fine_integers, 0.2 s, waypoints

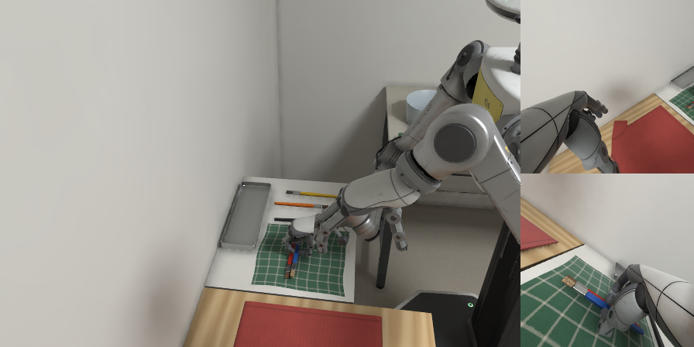R 584 98 793, 22 -1 -98, 97 -6 22, 1, tips 18 38 123, 19 64 124, 7 48 70, -11 46 61. L 444 540 1287, 0 0 -100, -100 0 0, 104, tips 9 10 133, 25 -112 135, 7 -113 135, -11 -113 131. Base. Camera 505 1108 1828, 14 -80 -59, -99 -13 -5
58447,9850,79303,21735,20359,2272,117,1762,3838,12259,1876,6372,12371,706,4778,6985,-1071,4565,6149,44394,54002,128709,22196,-22195,-3,10370,877,990,13309,2490,-11246,13485,651,-11255,13531,-1137,-11322,13130,0,0,0

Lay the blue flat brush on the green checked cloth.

58392,9805,79456,21741,20373,2276,218,1770,3768,12230,1893,6443,12354,706,4735,7016,-1066,4483,6206,44396,54013,128702,22206,-22205,-2,10370,877,988,13310,2490,-11247,13484,651,-11254,13532,-1137,-11322,13130,0,6,1
